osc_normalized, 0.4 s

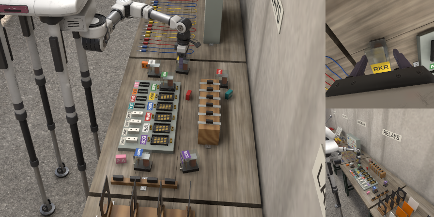R 657 211 62, 0 -1 -100, -16 -99 1, 74. Base. Camera 749 -1729 1312, -8 77 -63, 100 10 -1

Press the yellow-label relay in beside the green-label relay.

[0.001, 0.002, -0.013, 0.000, 0.000, 0.000, 0.28, 0.000, 0.000, 0.000]
